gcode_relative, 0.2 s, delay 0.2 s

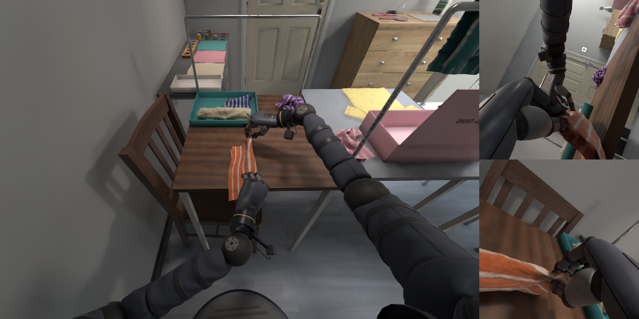R 696 -91 853, 18 38 -91, 38 82 42, 0, tips 16 43 122, 21 57 125, 4 57 124, -13 59 121, -28 56 109. L 475 -73 849, 87 5 -49, -42 59 -69, 0, tips 15 -44 125, 22 -54 127, 4 -51 127, -13 -47 122, -27 -49 110. Base. Head -4 48. Camera 129 -6 1347, 67 -5 -74, -7 -100 0

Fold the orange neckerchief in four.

T1 G91 G1 X-0.5 Y-12.7 Z-12.1 A2.2 B-1.0 C-0.5 S0.0
T2 G91 G1 X-0.4 Y-13.7 Z-12.7 A3.9 B0.2 C-0.9 S0.0
